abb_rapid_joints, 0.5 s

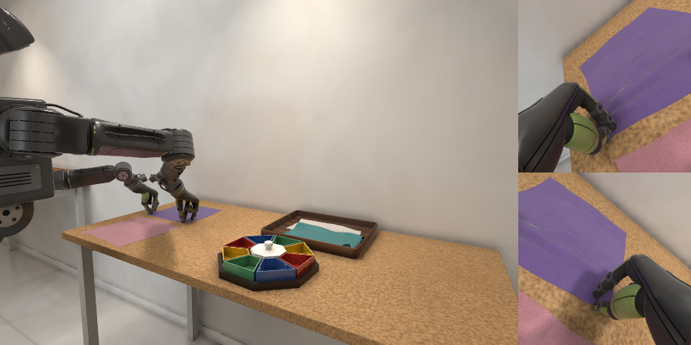R joints 83 20 -111 77 -132 49 -99, 607 -67 16, 1 5 -100, 100 1 1, 13, tips 14 36 126, 24 50 125, 6 77 125, -10 40 66, -21 39 60. L joints 47 25 -52 80 27 -65 43, 609 142 12, 2 -5 -100, -100 2 -2, 0, tips 13 -43 120, 23 -43 123, 6 -55 121, -9 -40 58, -21 -41 52. Torso joints 414. Base. Camera -281 -955 386, 85 51 -14, 52 -86 1
T_ROB_R: MoveAbsJ [83.3,19.8,-111.2,76.5,-131.6,49.2,-98.7], vmax, fine, tool0;
T_ROB_R: g_MoveTo 12.7;
T_ROB_R: Set_thumb [14.3,35.9,126.3];
T_ROB_R: Set_index [24.0,49.8,125.2];
T_ROB_R: Set_middle [6.1,77.3,125.4];
T_ROB_R: Set_ring [-9.8,40.2,65.9];
T_ROB_R: Set_little [-21.2,39.1,59.7];
T_ROB_L: MoveAbsJ [47.3,25.3,-51.7,80.0,27.3,-65.4,42.6], vmax, fine, tool0;
T_ROB_L: g_MoveTo 0.0;
T_ROB_L: Set_thumb [12.7,-43.0,119.9];
T_ROB_L: Set_index [22.5,-42.8,122.9];
T_ROB_L: Set_middle [5.9,-54.9,120.5];
T_ROB_L: Set_ring [-9.5,-40.3,57.8];
T_ROB_L: Set_little [-21.4,-40.8,52.4];
Set_torso [414.4];
Set_base [0.0,0.0,0.0];

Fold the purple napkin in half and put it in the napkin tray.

T_ROB_R: MoveAbsJ [83.0,19.7,-111.4,76.3,-132.2,49.1,-98.3], vmax, fine, tool0;
T_ROB_R: g_MoveTo 0.0;
T_ROB_R: Set_thumb [18.2,69.5,111.5];
T_ROB_R: Set_index [20.2,37.3,119.4];
T_ROB_R: Set_middle [6.1,63.4,121.3];
T_ROB_R: Set_ring [-9.8,40.2,63.3];
T_ROB_R: Set_little [-21.2,39.1,57.7];
T_ROB_L: MoveAbsJ [47.2,25.2,-51.9,79.7,27.4,-65.2,42.6], vmax, fine, tool0;
T_ROB_L: Set_thumb [18.7,-64.2,109.3];
T_ROB_L: Set_index [17.6,-31.0,116.2];
T_ROB_L: Set_middle [5.5,-46.4,117.6];
T_ROB_L: Set_ring [-10.4,-42.5,56.0];
T_ROB_L: Set_little [-21.3,-41.3,51.3];
Set_base [0.2,-0.3,0.0];
